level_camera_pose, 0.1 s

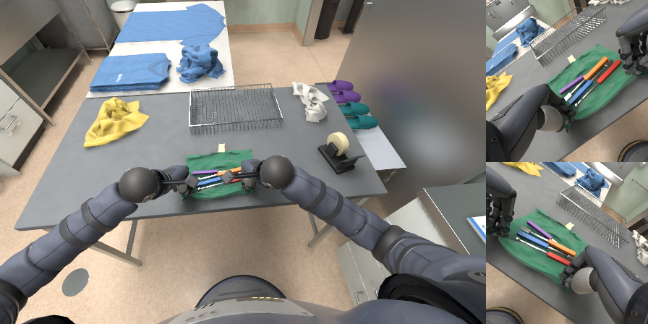R 8 566 313, -14 98 -12, -22 8 97, 0, tips 14 40 125, 19 51 126, 3 49 125, -13 47 122, -28 49 109. L -164 564 294, 16 98 -8, -2 -8 -100, 0, tips 14 -41 125, 24 -49 125, 3 -50 126, -13 -47 122, -28 -49 110. Base. Head -6 54. Camera 1438, 0 81 58, 100 0 0
R502641328486598488478508597000t500500500i500500500m500500500r500500500l500500500 L459641324516598492498492400000t500500500i500500500m500500500r500500500l500500500 B500500500 E500500

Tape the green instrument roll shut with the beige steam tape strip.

R502641327485598488478509597000t503523490i500485494m502496498 L459641323516598491498491400000t503477491i496513494m501506496 E499500
